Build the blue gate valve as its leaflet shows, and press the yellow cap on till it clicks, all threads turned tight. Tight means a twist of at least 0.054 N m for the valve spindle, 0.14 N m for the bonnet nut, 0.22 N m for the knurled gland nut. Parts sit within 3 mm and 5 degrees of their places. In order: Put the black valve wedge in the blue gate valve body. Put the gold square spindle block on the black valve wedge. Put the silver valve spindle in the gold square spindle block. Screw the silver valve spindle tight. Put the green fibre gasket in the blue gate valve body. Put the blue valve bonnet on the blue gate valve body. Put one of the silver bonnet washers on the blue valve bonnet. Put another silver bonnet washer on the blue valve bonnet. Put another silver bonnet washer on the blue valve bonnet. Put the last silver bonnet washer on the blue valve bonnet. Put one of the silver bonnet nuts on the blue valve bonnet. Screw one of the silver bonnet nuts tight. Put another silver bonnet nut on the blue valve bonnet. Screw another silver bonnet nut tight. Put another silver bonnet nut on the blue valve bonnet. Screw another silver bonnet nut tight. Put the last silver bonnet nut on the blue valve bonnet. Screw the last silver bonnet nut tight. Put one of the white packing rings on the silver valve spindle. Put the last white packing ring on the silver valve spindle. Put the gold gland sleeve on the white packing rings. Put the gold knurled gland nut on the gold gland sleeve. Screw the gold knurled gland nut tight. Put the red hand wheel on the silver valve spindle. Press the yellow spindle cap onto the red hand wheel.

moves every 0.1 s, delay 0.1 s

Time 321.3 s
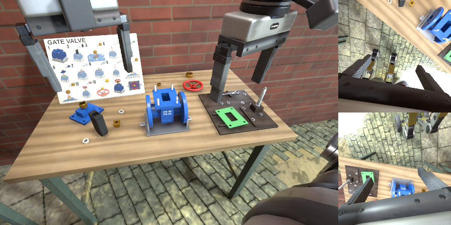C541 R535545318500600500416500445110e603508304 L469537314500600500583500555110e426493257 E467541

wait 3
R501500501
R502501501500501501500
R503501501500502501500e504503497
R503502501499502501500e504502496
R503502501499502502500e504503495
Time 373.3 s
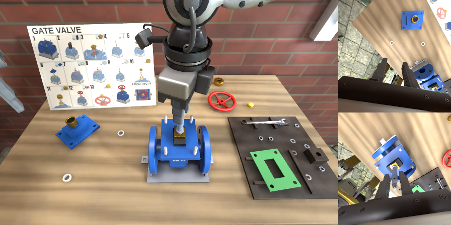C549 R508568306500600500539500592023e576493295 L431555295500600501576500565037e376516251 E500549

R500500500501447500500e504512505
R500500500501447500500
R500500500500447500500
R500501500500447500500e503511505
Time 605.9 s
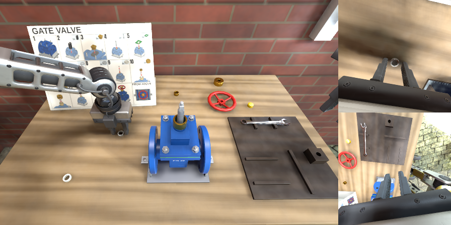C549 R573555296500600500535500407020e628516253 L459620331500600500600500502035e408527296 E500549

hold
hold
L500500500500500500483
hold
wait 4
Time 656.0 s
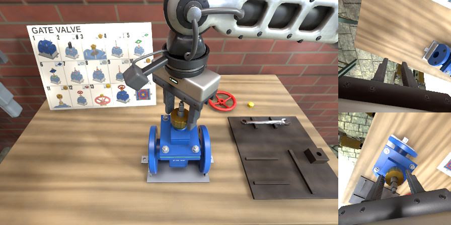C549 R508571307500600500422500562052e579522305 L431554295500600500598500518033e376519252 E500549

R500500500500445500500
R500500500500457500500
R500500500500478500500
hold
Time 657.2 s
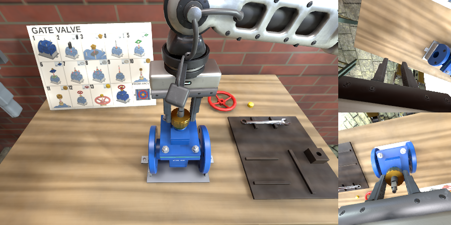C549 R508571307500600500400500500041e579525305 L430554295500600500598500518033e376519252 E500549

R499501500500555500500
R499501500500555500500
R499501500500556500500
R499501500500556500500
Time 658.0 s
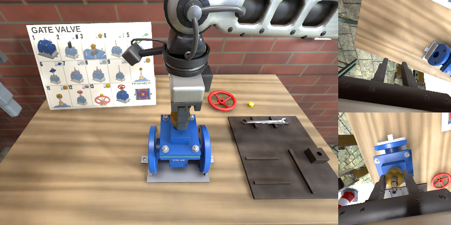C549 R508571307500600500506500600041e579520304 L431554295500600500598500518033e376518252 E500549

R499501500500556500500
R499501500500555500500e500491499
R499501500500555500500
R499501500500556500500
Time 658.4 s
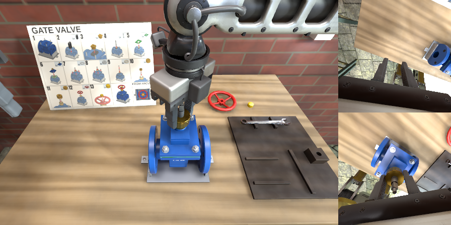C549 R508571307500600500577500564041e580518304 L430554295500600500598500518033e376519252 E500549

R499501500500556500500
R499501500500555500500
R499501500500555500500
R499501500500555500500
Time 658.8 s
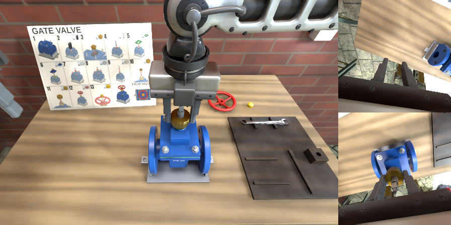C549 R508571307500600500599500487041e580515303 L430555295500600500598500518033e376519252 E500549

R500501500500556500500
R500501500500556500500e500488497
R500501500500555500500
R500501500500543500500
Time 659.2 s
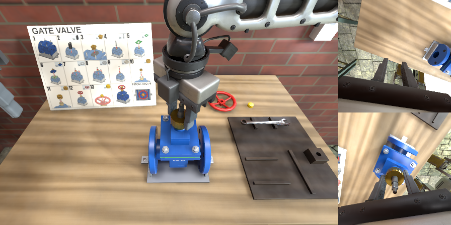C549 R508571307500600500558500418041e579511302 L431555295500600500598500518033e376519252 E500549

R500500500500521500500
R500500500500506500500
hold
hold
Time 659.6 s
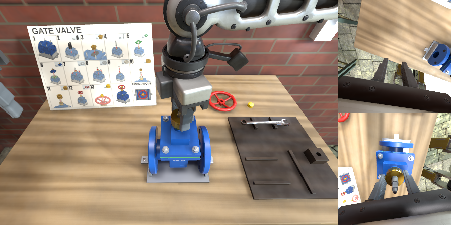C549 R508571307500600500532500405041e579509302 L431555295500600500598500518033e376519252 E500549

R500500500500500500511
hold
hold
hold
R500500500500488500500
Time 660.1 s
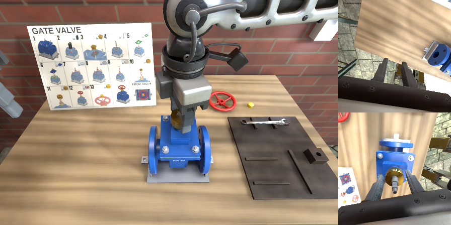C549 R508571307500600500531500405052e579509302 L431555295500600500598500518033e376519252 E500549

R500500500500467500500
R500500500500452500500
R500500500500447500500
R500501500500447500500
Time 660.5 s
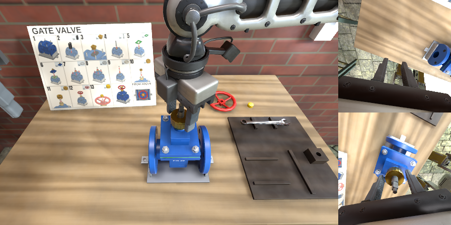C549 R508571307500600500567500426052e579511302 L431555295500600500598500518033e376519252 E500549

R500500501500447500500
R500500500500447500500
R500500500500447500500
R500500500500447500500
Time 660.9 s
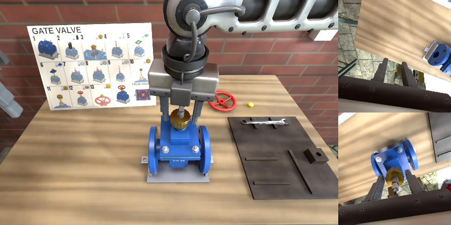C549 R507571307500600500600500495052e580515303 L431555295500600500598500518033e376519252 E500549

R500500500500447500500
R500500500500447500500e499504501
R500500500500447500500
R500500500500447501500
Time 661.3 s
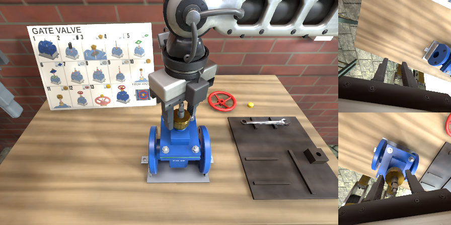C549 R508572307500600500574500568052e579518304 L431555295500600500598500518033e376519252 E500549

R500501499500446500500
R500500500500447500500
R499500500500447500500
R500500500500447500500
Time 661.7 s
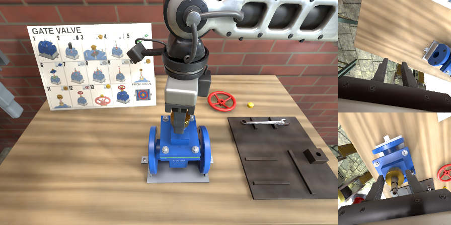C549 R508572307500600500504500600052e579521304 L431555295500600500598500518033e376519252 E500549

R500500500500447500500e501501500
R500500500500447500500
R500500500500447500500
R500500500500447500500
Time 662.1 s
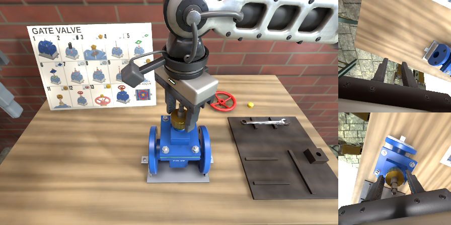C549 R507572307500600500439500579052e579522305 L431555295500600500598500518033e376519252 E500549

R500500500500447500500
R500500500500446500500
R500500500500446500500
R500500500500447500500
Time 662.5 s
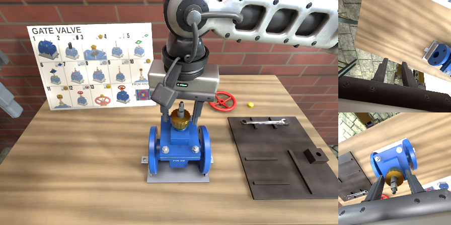C549 R508572307500600500401500513052e579525305 L431555295500600500598500518033e376519252 E500549

R500500500500447500500
R500500500500459500500
R500500500500480500500
hold
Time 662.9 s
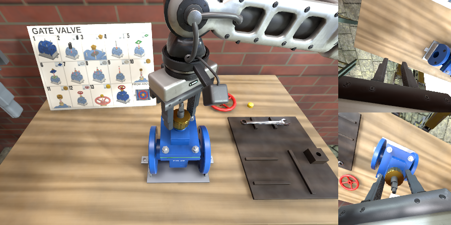C549 R507571307500600500423500436052e579527305 L431555295500600500598500518033e376519252 E500549

hold
R500500500500500500483
hold
hold
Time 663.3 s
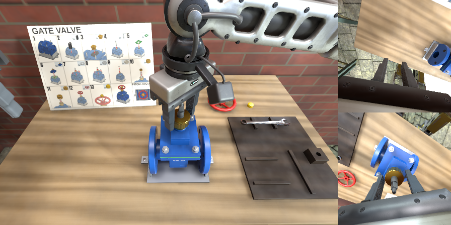C549 R507571307500600500427500432044e579527305 L431555295500600500598500518033e376519252 E500549

hold
R500500500500513500500
R500500500500534500493e501493499
R500500500500550500500
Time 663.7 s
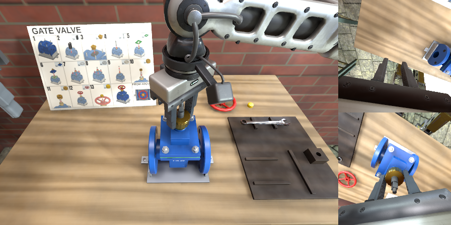C549 R508572307500600500422500437042e579527305 L431555295500600500598500518033e376519252 E500549

R499500500500555500504
R499500500500555500500
R499500500500555500500
R499500500500556500500
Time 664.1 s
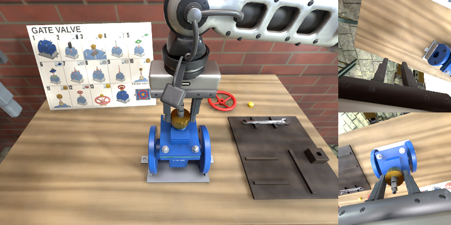C549 R508571307500600500400500509042e579524305 L431554295500600500598500518033e376519252 E500549

R499500500500556500500
R499500500500555500500
R499500500500555500500
R499500500500555500500
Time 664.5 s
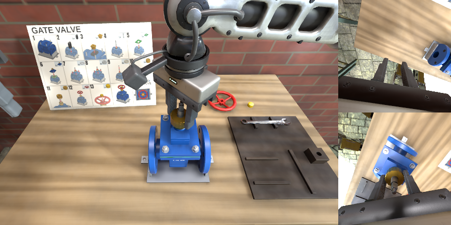C549 R508571307500600500439500579042e579522304 L431554295500600500598500518033e376519252 E500549

R499500500500556500500
R499500500500556500500
R499500500500555500500e501492499
R499500500500555500500
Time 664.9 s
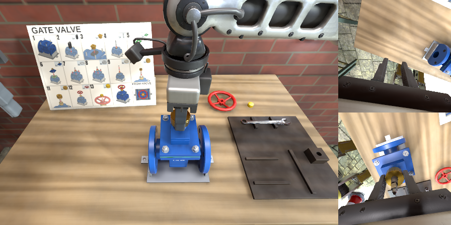C549 R508571307500600500517500599042e579520304 L431554295500600500598500518033e376519252 E500549

R499500500500555500500
R499500500500556500500
R499500500500556500500
R499500500500555500500
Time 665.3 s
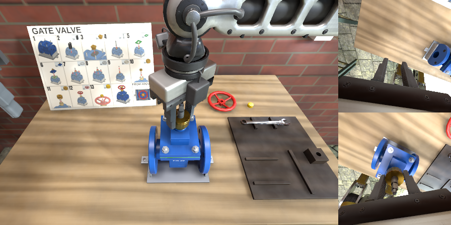C549 R508572307500600500584500555042e579518304 L430555295500600500598500518033e376519252 E500549

R499500500500555500500
R499500500500556500500e500490498
R499500500500556500500
R499500500500543500500
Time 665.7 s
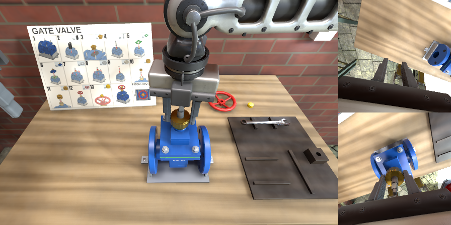C549 R508572307500600500597500476042e580515303 L430555295500600500598500518033e376519252 E500549

R500500500500521500500
R500500500500507500500
hold
hold
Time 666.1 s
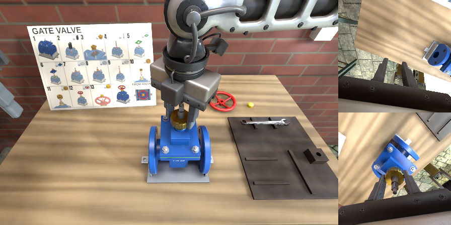C549 R508572307500600500581500442043e580513303 L431555295500600500598500518033e376519252 E500549

R500500501500502500511
hold
hold
hold
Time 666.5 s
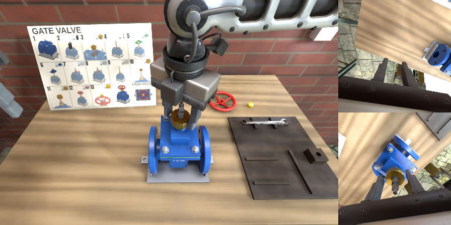C549 R507572307500600500581500441053e580513303 L431555295500600500598500518033e376519252 E500549

hold
hold
R500489500
R503478503500499500500
R516478517500494500500
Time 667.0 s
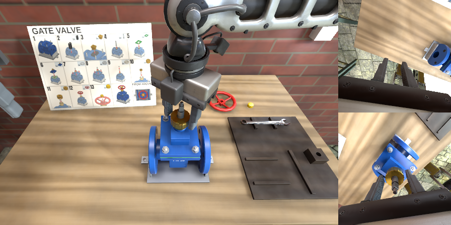C549 R508570307500600500580500440053e580512302 L431555295500600500598500518033e376519252 E500549

R529487532500489500500
R537502540500484500500
R538515541500480500464
R537525540501478500500
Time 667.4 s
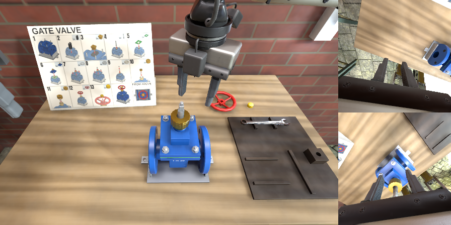C549 R518565318499600500588500453053e588513300 L431555295500600500598500518033e376519252 E500549

R535530539501476500500
R534534537501474499500
R533536536501474499500
R532537536500474500500
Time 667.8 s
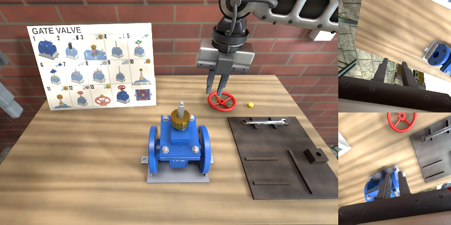C549 R533577335500600500599500486017e595522298 L431555295500600500598500518033e376519252 E500549

R531537536500474500500
R532537535501476500500
R531537534501478500500
R528538532501482500500
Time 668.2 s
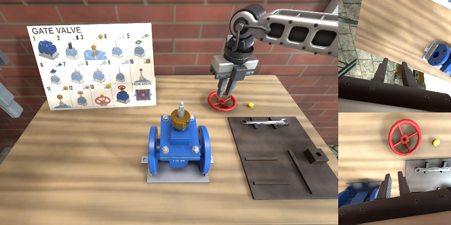C549 R547593351500600499597500523017e595530298 L431555295500600500598500518033e376519252 E500549

R523539528501486500500
R515533519501491500500
R507524510
R501512504
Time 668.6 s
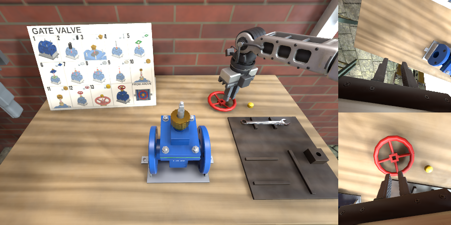C549 R558609362500600499590500543017e591539300 L431555295500600500598500518033e376519252 E500549

hold
hold
hold
R500505500
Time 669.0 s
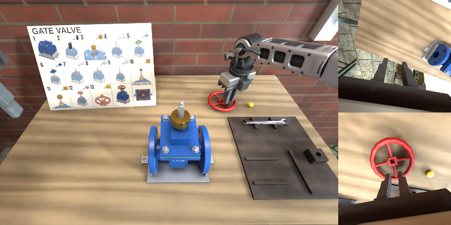C549 R558612363500600500590500544017e590540300 L431555295500600500598500518033e376519252 E500549

R500511500
R500515500
R500516501
R500514501
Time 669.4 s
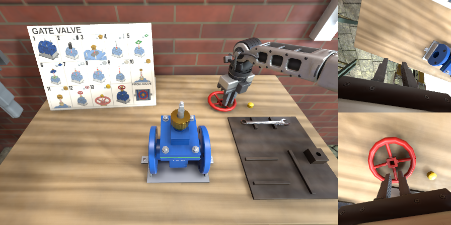C549 R558615363500600500590500543017e589542300 L431555295500600500598500518033e376519252 E500549

R500511500
R500508500
R500505500
hold
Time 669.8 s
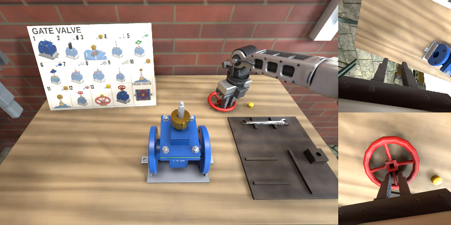C549 R558621363500600500590500543017e587545301 L431555295500600500598500518033e376519252 E500549

hold
R500500500500500500483
hold
hold
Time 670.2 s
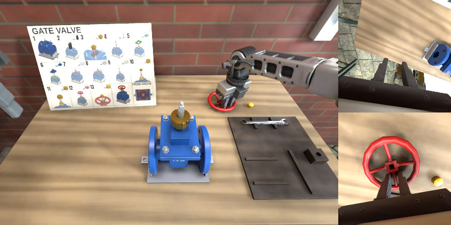C549 R558622363500600500590500543012e587545301 L431555295500600500598500518033e376519252 E500549

hold
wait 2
R499489499500499500500
R498476497500498500500
R492462490500494500500e514476497
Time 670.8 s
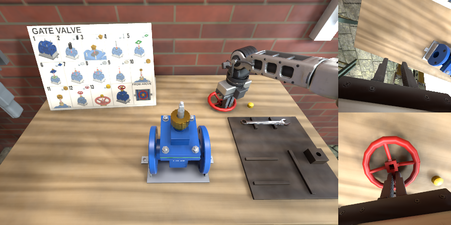C549 R558620363500600500590500544007e587545300 L431555295500600500598500518033e376519252 E500549

R485454481500489500500
R481451475500485500500
R479452473500482500500
R478453472499480500500
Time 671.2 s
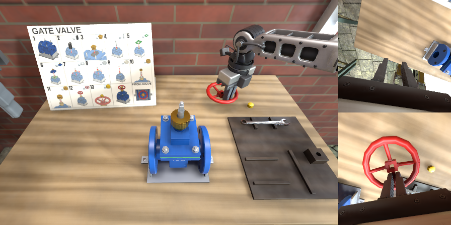C549 R553602356500600501582499557007e594534298 L431555295500600500598500518033e376519252 E500549

R477452471499479500500
R477452470499477500500
R477453471500476500500
R477453471500476501500
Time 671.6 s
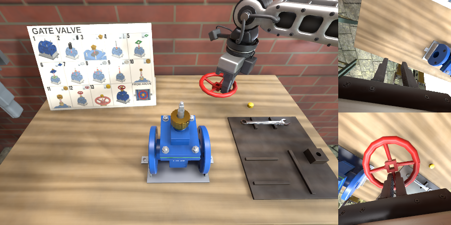C549 R543582344501600500561499579007e598525296 L431555295500600500598500518033e376519252 E500549

R476453470499476501500
R475455469499477500500
R474457468500478500500e489477501
R472462465500480500500e487476501
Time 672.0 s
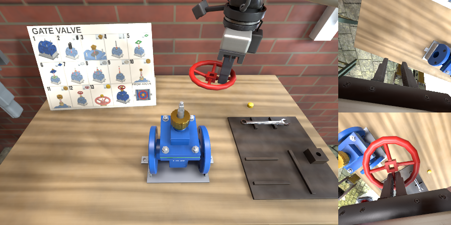C549 R533562331500600500530500595007e596516296 L431555295500600500598500518033e376519252 E500549

R470469462499482500500
R469482460499485500500
R470496462500488500500
R479508473500493500500
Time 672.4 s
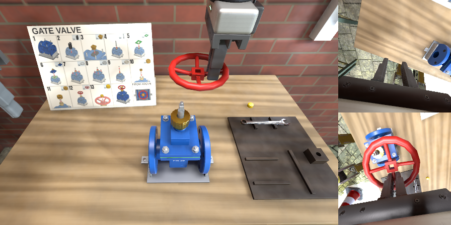C549 R521549315500600500503500600007e589508297 L431555295500600500598500518033e376519252 E500549

R489514486
R496511496499500501500
R499504500
R500500500
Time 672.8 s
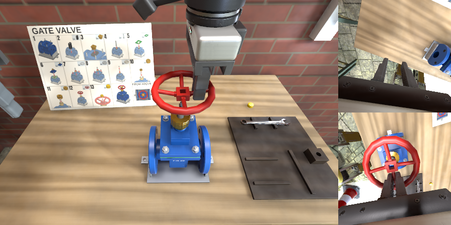C549 R515553307500600500497500600007e586508299 L431555295500600500598500518033e376519252 E500549

hold
R500500500
R500504500
R500509500
R500511500
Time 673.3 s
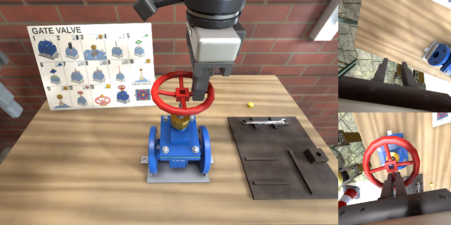C549 R515554307500600500497500600007e586509299 L431555295500600500598500518033e376519252 E500549

R500511500
R500509500
R500507500
hold
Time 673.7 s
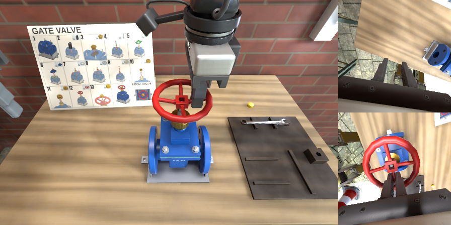C549 R515559307500600500497500600007e586511300 L431555295500600500598500518033e376519252 E500549

hold
hold
R500504500
R500508500
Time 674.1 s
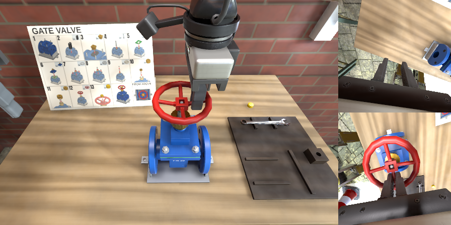C549 R515560307500600500497500600007e586512300 L431555295500600500598500518033e376519252 E500549

R500507500
R500503500
R500501500
hold
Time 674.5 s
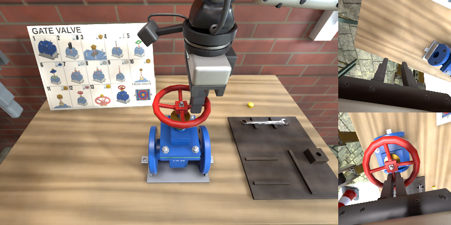C549 R515562307500600500497500600007e586513300 L431555295500600500598500518033e376519252 E500549

hold
hold
R500500500500500500510
hold
hold
